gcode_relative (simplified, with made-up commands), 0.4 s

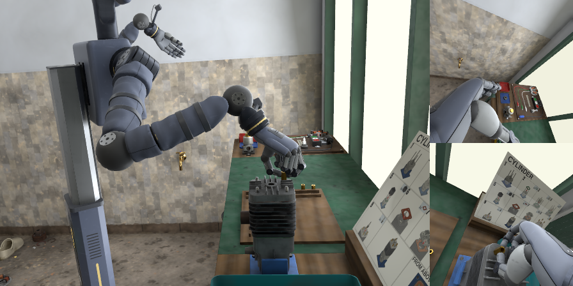R 272 -651 242, 0 1 -100, 65 -76 0, 2, tips 17 34 106, 18 57 108, 7 45 63, -10 43 56, -22 41 51. L 477 371 555, 64 -54 -54, -44 -84 32, 96, tips 15 12 123, 21 -106 124, 4 -106 125, -13 -107 122, -28 -104 102. Base. Camera -273 -1347 576, 45 86 -26, 88 -48 -7

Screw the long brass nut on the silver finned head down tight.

T1 G91 G1 X-0.4 Y2.1 Z-0.2 A-0.3 B-0.2 C-44.9 S0.0
M100 (base) -0.1 0.0 0.0
